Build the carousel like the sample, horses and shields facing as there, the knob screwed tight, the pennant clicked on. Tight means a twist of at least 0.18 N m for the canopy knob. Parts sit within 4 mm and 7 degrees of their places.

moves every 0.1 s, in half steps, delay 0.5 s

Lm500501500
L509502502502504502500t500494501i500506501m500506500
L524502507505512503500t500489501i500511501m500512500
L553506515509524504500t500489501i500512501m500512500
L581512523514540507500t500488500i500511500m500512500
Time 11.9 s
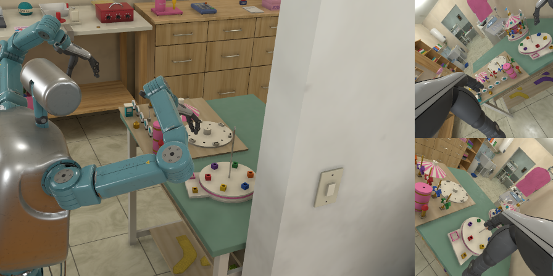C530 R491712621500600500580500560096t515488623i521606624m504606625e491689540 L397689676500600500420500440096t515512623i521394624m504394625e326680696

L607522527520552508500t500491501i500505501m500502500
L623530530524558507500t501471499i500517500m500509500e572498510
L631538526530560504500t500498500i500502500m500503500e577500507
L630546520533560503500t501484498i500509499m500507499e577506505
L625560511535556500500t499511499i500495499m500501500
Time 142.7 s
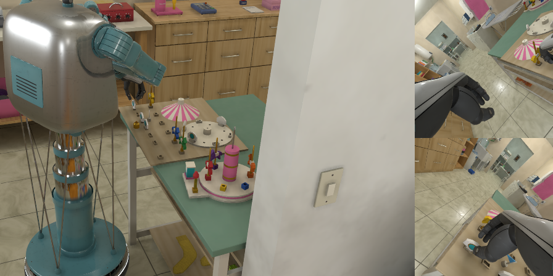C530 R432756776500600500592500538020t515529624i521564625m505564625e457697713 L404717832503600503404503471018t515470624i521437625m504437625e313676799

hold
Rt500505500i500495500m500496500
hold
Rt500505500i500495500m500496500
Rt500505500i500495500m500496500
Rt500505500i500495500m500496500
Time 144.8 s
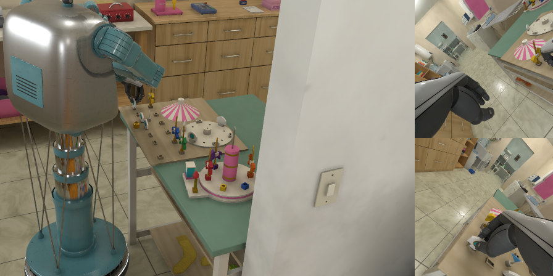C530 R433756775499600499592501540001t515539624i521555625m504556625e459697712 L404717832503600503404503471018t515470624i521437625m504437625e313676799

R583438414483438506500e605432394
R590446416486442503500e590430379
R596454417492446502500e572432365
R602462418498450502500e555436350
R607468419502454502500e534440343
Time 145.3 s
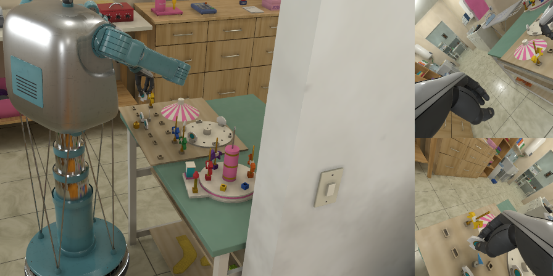C530 R446740760494599488569513571001t515539624i521555625m504556625e483688701 L404717832503600503404503471018t515470624i521437625m504437625e313676799

R610474422506458501500e512442346
R610478424508460500500e495444349
R614482423511464502500e480448365
R614486423511464504500
R616490425511464504500
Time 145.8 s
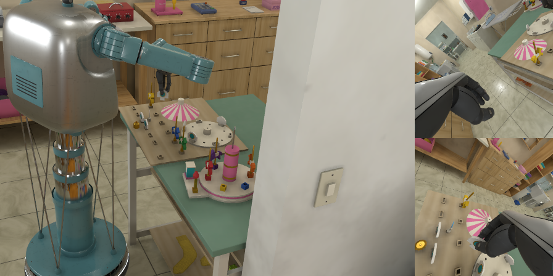C530 R473727736501598480523519595001t515539624i521555625m504556625e506668660 L404717832503600503404503471018t515470624i521437625m504437625e313676799

R611502428512464506500
R602518434512468506500
R586536444509472504500
R570552456507476503500
R552568466505482503500
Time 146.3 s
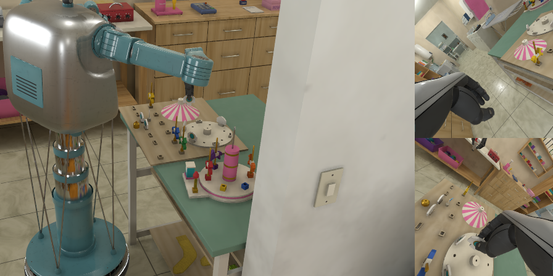C530 R499723719504599489493511599001t515539624i521555625m504556625e502657632 L404717832503600503404503471018t515470624i521437625m504437625e313676799

R537580475504486501500
R525586484502490502500
R514588491
R505578495
R502556498
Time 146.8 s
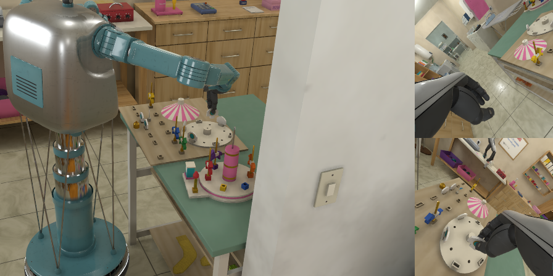C530 R523733703501600499468501595001t515539624i521555625m504556625e500657626 L404717832503600503404503471018t515470624i521437625m504437625e313676800

R500532500
hold
Ri499490496m501495498
hold
hold
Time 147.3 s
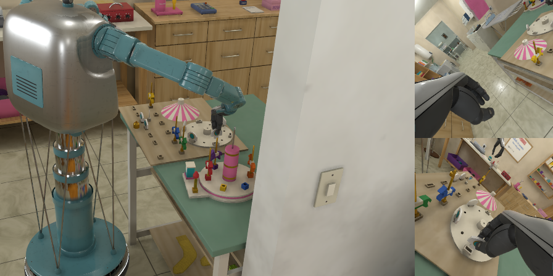C530 R527753701500600500464500593001t515539624i521555625m504556625e501666633 L404717832503600503404503471018t515470624i521437625m504437625e313676800

hold
R500500500502500500500
R502502500506504501500
R502504498508504500500
R502506498
R500510500
R500510502
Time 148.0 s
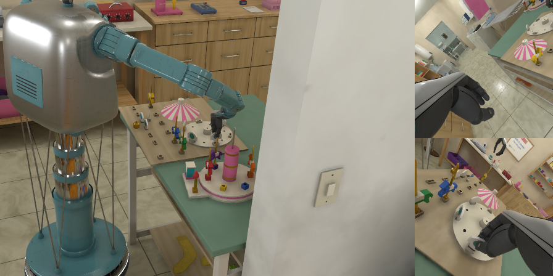C530 R527754701500600500464500593001t515539624i521555625m505556625e501667634 L404717832503600503404503471018t515470624i521437625m504437625e313676799

R498510500
R500510500
R500510500e502500508
R500510500
R500508500500502500500
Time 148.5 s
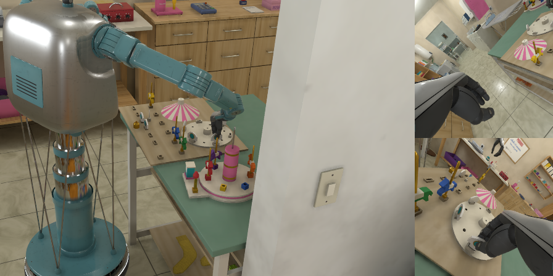C530 R527755701500600504466496594001t515539624i521555625m505556625e501668633 L404717832503600503404503471018t515470624i521437625m504437625e313676799

hold
R500500500500500500500
hold
hold
Rt502513495
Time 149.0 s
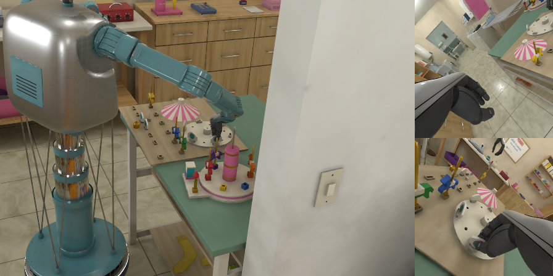C530 R527758701500600504466496594001t515539624i521555625m505556625e501669635 L404717832503600503404503471018t515470624i521437625m504437625e313676799

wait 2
Rt502511497i499491497m500496498
Rt501505499i500496499m500498499
Rt500499500i500501500m500501500
hold
Rt500499500i500502500m500502500
Rt500498500i500502500m500503500
Rt500496500i500505500m500505500
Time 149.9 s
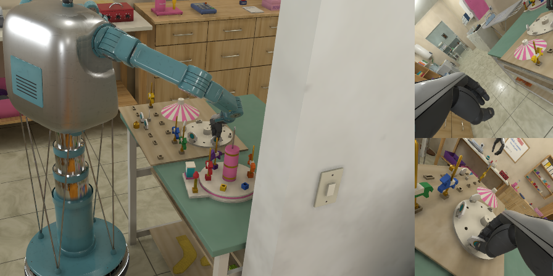C530 R527758701500600504466496594002t515539624i521554625m505556625e501669635 L404717832503600503404503471018t515470624i521437625m504437625e313676799

Rt500494500i500506500m500505500
hold
Ri500503500
hold
R500488500
R500472500
R494446510498506500500
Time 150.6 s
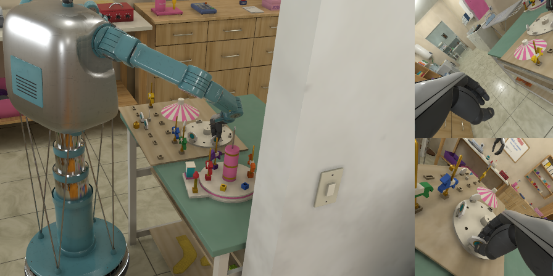C530 R527758701500600504466496594012t515534624i521560625m504561625e501669635 L404717832503600503404503471018t515470624i521437625m504437625e313676799

R487424525496516501500
R478430546496528501500
R469454562494536501500
R463472572493542504500
R464474576495544503500
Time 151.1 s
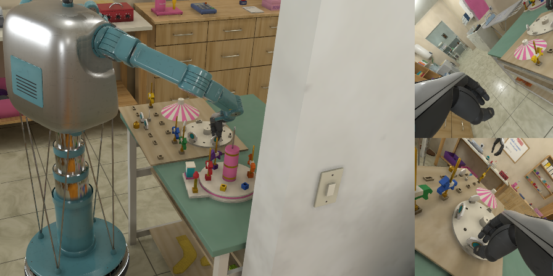C530 R527756701500600504466496594017t515531624i521563625m504563625e501667634 L404717832503600503404503471018t515470624i521437625m504437625e313676799

R464474576495544503500
R463474574495544503500
R462474578495548505500
R457470592493556506500
R450466606494564508500
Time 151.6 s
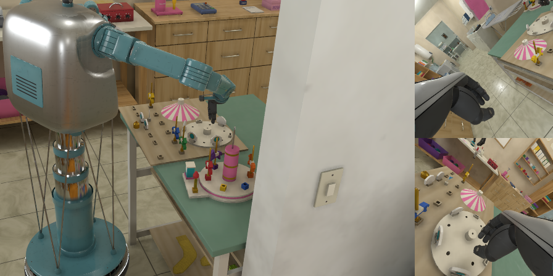C530 R520741715499600499494501600017t515531624i521563625m504563625e502660633 L404717832503600503404503471018t515470624i521437625m504437625e313676799

R441462614495568507500
R431462614497568507500e499518631
R422466610499566506500e486514640
R413470604501560506500e470514642
R399478590502552502500e458516634
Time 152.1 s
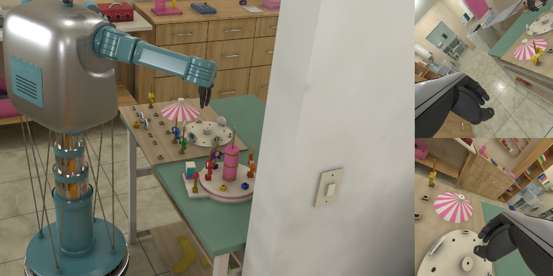C530 R509734736494600494536508593017t515531624i521563625m504563625e506664649 L404717832503600503404503471018t515470624i521437625m504437625e313676799

R386484577505542497500e446516625
R374494559508530492500e439520610
R366500544510518490500e432522597
R374508532508512488500e429524586
R393512526506508490500e430522571
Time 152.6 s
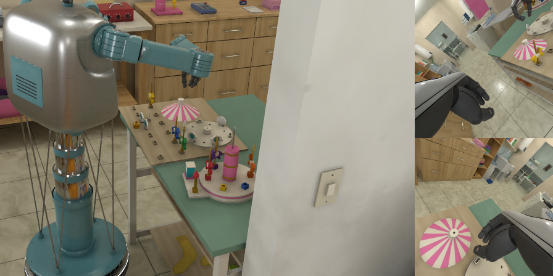C530 R492726762486599498577512563017t515531624i521563625m504563625e503667678 L404717832503600503404503471018t515470624i521437625m504437625e313676799

R434524515503504495500e454520541
R475530506
R498522500
R502508500500500500500
hold
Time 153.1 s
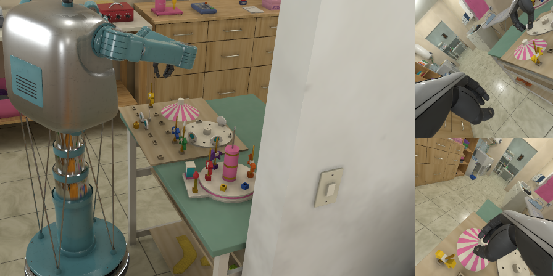C530 R461724777493599508591503542017t515531624i521563625m504563625e487672706 L404717832503600503404503471018t515470624i521437625m504437625e313676799

hold
hold
R500500500
hold
hold
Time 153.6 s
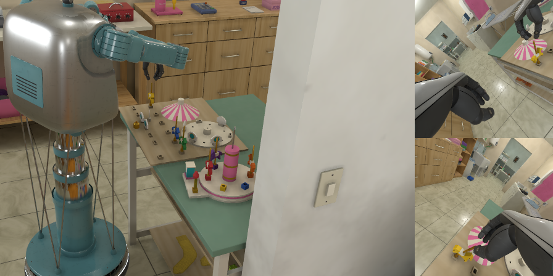C530 R453729779495599509592500540017t515531624i521563625m504563625e481676711 L404717832503600503404503471018t515470624i521437625m504437625e313676799

R502510498502498500500t500496500i500503500m500503500
R502522498504498501500
R500542500t500497500
R499560504
R497572507
R495574507e481528498
R497564507502498500500
R497550505
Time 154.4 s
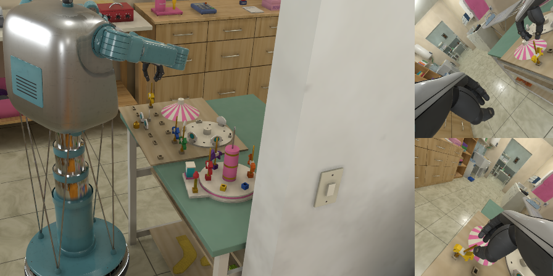C530 R452731779495599510591500541022t515528624i521565625m504565625e481677710 L404717832503600503404503471018t515470624i521437625m504437625e313676799

R499536504
R498526502
hold
R500504500
hold
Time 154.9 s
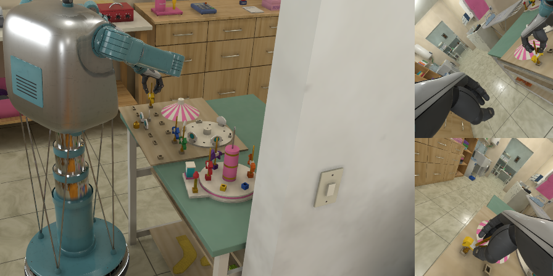C530 R452749781495599511591500542024t515527624i521566625m504566625e476686709 L404717832503600503404503471018t515470624i521437625m504437625e313676799

hold
Rt500506500i500495500m500496500
hold
Ri500494500m500496500
Rt500505500i500494500m500496500
Rt500504500i500494500m500496500
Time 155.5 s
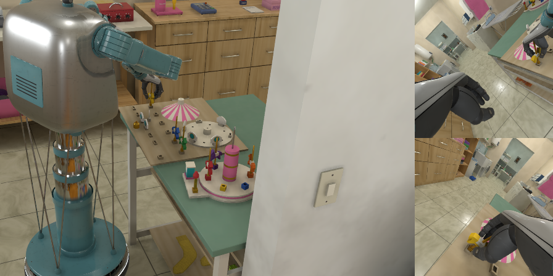C530 R452754781495599511591500542024t515527624i521566625m504566625e475687709 L404717832503600503404503471018t515470624i521437625m504437625e313676799

Rt500504500i500494500m500496500
Rt500499499i500499499m500496500
Rt500499499m500495500
Rt500505499i500495499m499500500
Rt501512497i500492498m500500499
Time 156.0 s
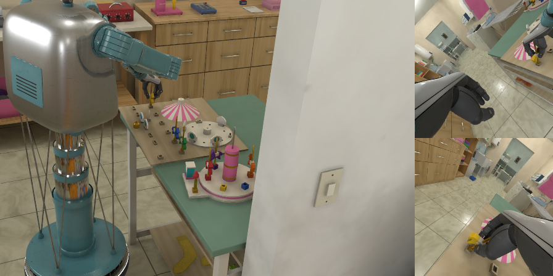C530 R452754781495599511591500542010t515534625i521559626m504560625e475687709 L404717832503600503404503471018t515470624i521437625m504437625e313676799

Rt502517495i499489497m500499498
Rt502518495i499488496m500496498
R500494500t502516495
R500480498i499487495
R503454495t501515495
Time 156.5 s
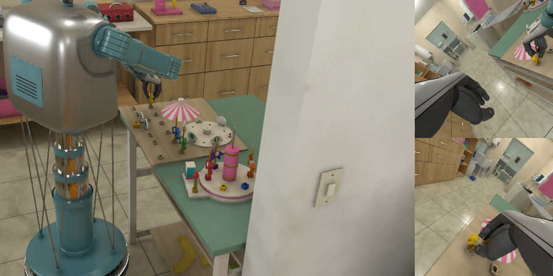C530 R452754781495599511591500542009t515534625i521557626m504558625e475687709 L404717832503600503404503471018t515470624i521437625m504437625e313676799

R508424490e531462499
R514400489500496500500e540448495
R524390487500492498500e545442490
R535386484499486496500e552438478
R547386479499480494500e558434466
